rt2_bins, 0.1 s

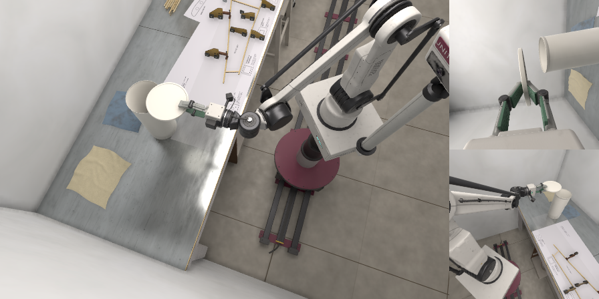R 716 -81 1241, 79 -61 0, 0 0 -100, 3. Base. Camera 681 432 2121, -6 -33 -94, -95 31 -5

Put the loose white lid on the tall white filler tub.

0 130 120 129 128 128 128 255 128 128 128
